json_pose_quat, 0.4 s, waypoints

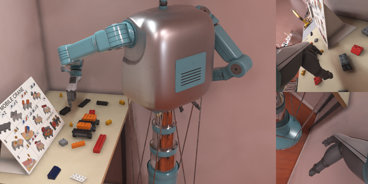R 93 -275 -12, -28 -30 -91, 87 33 -38, 96, tips 15 -12 123, 21 106 124, 4 106 125. L 425 294 83, -1 0 -100, 76 -65 0, 53, tips 15 -1 125, 15 -93 126, 6 -44 74. Base. Camera -1142 999 982, 72 -53 -45, -59 -80 -1
{"right": {"position": [0.093, -0.275, -0.012], "rotation": [0.033, -0.541, -0.814, 0.209], "gripper": 0.096, "thumb": [0.015, -0.012, 0.123], "index": [0.021, 0.106, 0.124], "middle": [0.004, 0.106, 0.125]}, "left": {"position": [0.425, 0.294, 0.083], "rotation": [0.000, 0.910, 0.415, -0.003], "gripper": 0.053, "thumb": [0.015, -0.001, 0.125], "index": [0.015, -0.093, 0.126], "middle": [0.006, -0.044, 0.074]}, "base": [0.000, 0.000, 0.000]}

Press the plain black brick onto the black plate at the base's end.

{"right": {"position": [0.093, -0.275, -0.011]}, "left": {"position": [0.455, 0.299, 0.066], "rotation": [-0.001, 0.971, 0.240, 0.002], "gripper": 0.052, "middle": [0.006, -0.044, 0.075]}}
